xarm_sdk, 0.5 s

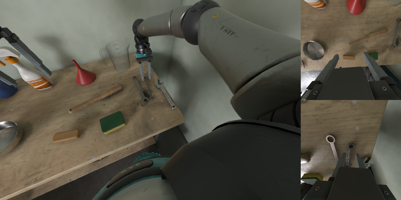R 475 -171 29, -31 4 -95, -13 -99 0, 30. L 409 210 235, 0 0 -100, 0 -100 0, 80. Camera 75 -27 434, 51 -21 -83, -39 -92 0
right.set_servo_cartesian([474.8, -170.5, 29.1, 179.8, 18.1, -7.6])
right.set_gripper_position(319)
left.set_servo_cartesian([409.5, 210.5, 234.6, 180.0, 0.0, 0.0])
left.set_gripper_position(850)

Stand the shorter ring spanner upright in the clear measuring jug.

right.set_servo_cartesian([475.5, -170.1, 23.8, 179.7, 18.0, -7.7])
left.set_servo_cartesian([409.3, 210.3, 234.3, 180.0, 0.0, 0.0])
